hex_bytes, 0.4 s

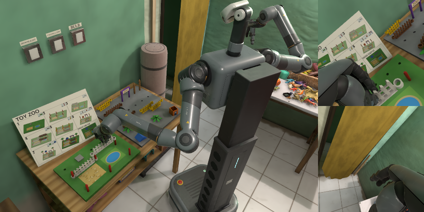R 616 622 1475, 1 100 0, -9 0 100, 96, tips 17 -13 122, 29 106 123, 6 107 125, -18 107 121. L -260 934 837, 1 100 -1, 72 -1 -69, 0, tips 17 -38 123, 24 -54 125, 6 -53 124, -13 -42 57. Base. Camera 1107, 2 64 77, 100 -3 0

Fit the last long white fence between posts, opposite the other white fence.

800800800800800800000800800800800800800800800800800800800466AF682A7EA7FD7D6FE9800800800800800800800800800800800800800800800
